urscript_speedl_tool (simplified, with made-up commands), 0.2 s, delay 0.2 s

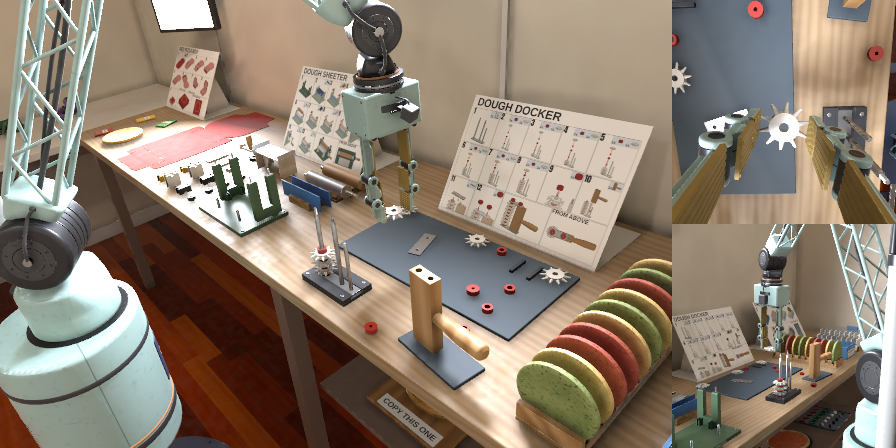R 52 493 912, 3 100 0, -87 2 -49, 54. Camera 672, -6 50 87, 99 13 0

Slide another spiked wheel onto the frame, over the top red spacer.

speedl(in_tool([-0.118, 0.183, -0.080, 0.02, -0.02, 0.19]), a=5)
rq_move(190)
